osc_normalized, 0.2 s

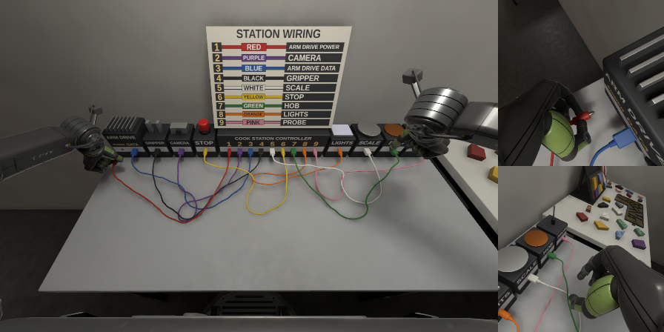R 477 -418 1026, 34 3 -94, 9 -100 0, 15, tips 15 25 124, 15 68 126, 6 43 74, -10 40 66, -21 39 60. L 550 476 861, 25 -31 -92, -2 -95 31, 0, tips 18 -36 106, 19 -57 107, 6 -45 63, -10 -43 56, -22 -42 51. Base. Head 0 51. Camera 98 1 1414, 62 0 -78, 0 -100 0

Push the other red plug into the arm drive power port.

[0.002, -0.001, -0.001, 0.000, 0.000, 0.000, 0.67, 0.000, 0.000, 0.000, 0.000, 0.000, 0.000, 0.000, 0.000, 0.000, 0.000, 0.000, 0.000, 0.000, 0.000, 0.000, 0.102, 0.005, -0.003, -0.003, 0.000, 0.049, 1.00, 0.000, 0.000, 0.000, 0.000, 0.000, 0.000, 0.000, 0.000, 0.000, 0.000, 0.000, 0.000, 0.000, 0.000, 0.000, 0.000, 0.000, 0.000, 0.000, 0.000]
